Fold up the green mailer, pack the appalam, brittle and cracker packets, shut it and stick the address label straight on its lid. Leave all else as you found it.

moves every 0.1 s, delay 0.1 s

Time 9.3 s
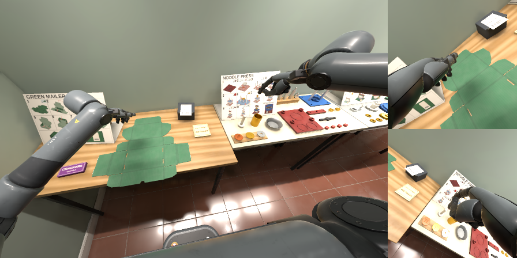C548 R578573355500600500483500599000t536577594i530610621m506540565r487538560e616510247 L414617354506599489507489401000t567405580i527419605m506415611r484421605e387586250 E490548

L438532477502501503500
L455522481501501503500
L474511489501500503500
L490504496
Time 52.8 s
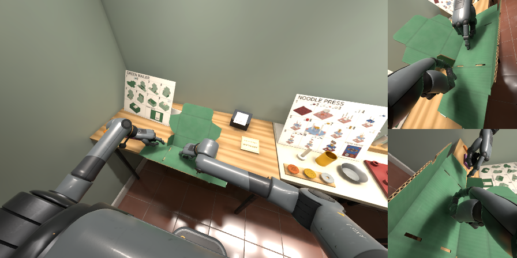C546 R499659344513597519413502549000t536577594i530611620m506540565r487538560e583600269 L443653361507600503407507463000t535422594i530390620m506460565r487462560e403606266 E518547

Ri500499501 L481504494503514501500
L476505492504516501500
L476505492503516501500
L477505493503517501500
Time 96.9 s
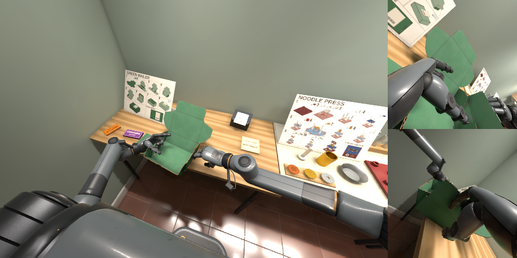C547 R512640329466588533422454543030t517514623i526578625m506544575r487540567e614584253 L464637351596497472472492404071t518513622i529395624m506456575r487460567e415616256 E518547

L486479509503505507500
L479489514504508511500
L475495518505510514500
L475497518505510514500
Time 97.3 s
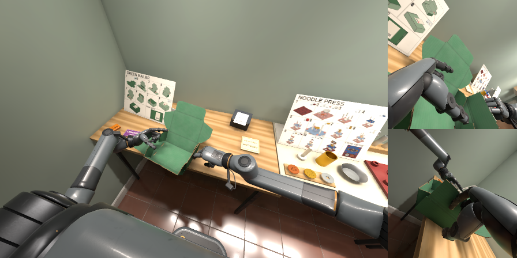C546 R512640329466588533422454543030t517514623i526578625m506544575r487540567e614584253 L458630355593508465466492406071t517513622i529395624m506456575r487460567e409611261 E518547

L476500516505508515500
L479504513507505516500
L481509510508503516500
L483512509508501516500
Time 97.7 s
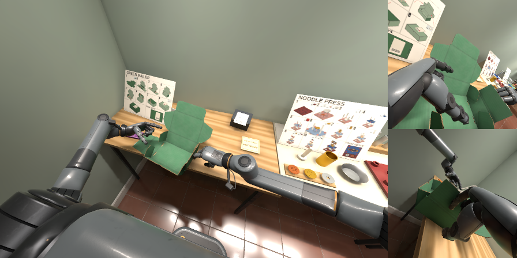C547 R512640329466588533422454543030t517514623i526578625m506544575r487540567e614584253 L448631361584531456456492410071t517513622i529395624m506456575r487460567e404604273 E518547

L485514508509500516500
L488516507509500516500
L494522503509500516500
L499527500509500516500
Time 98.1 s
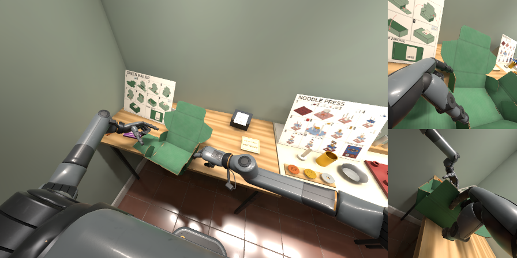C547 R512640329466588533422454543030t517514623i526578625m506544575r487540567e614584253 L440639366572558462458493410071t517513622i529395624m506456575r487460567e402601274 E518547

L503532498508500515500e497502489
L505532497507500513500
L505527497505500509500
L506520497
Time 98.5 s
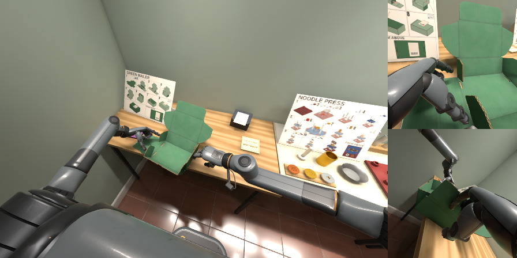C547 R512640329466588533422454543030t517514623i526578625m506544575r487540567e614584253 L441651365559574468459494409071t517513622i529395624m506456575r487460567e401602271 E518547

L509512495
R501500500 L512506493500499500500
R508500499500502500500 L513502490500498500500
R515501497500504500500 L513500489500496500500
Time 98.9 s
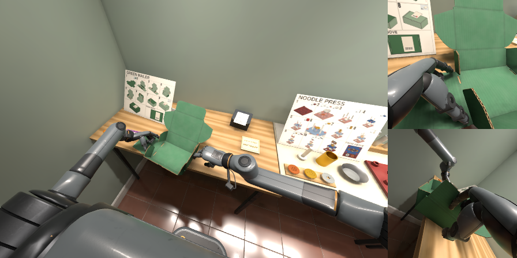C547 R513640329466588533423454543030t517514623i526578625m506544575r487540567e615583252 L445658363557577470460494409071t517513622i529395624m506456575r487460567e403605267 E518547

R521502496500503500500 L514499486500494500500
R525502496500502500500 L516500484500493500500
R526501498500502500500 L518500484500493500500
R525502499500502500500 L518500484500493499500
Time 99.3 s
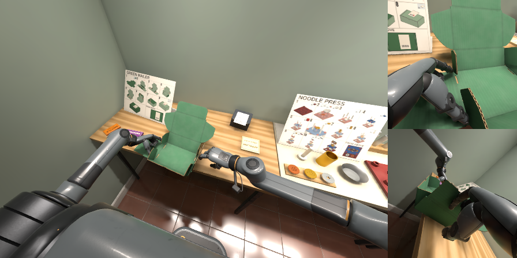C547 R522641328468588535425454547030t517514623i526578625m506544575r487540567e618584243 L451658357559577475468494405071t517513622i529395624m506456575r487460567e402606258 E518547

R522501500500500500500 L516500485501494499500
R518500501500497500500 L513499488501495500500
R510500501500497500500 L508499494500497500500
R503501501
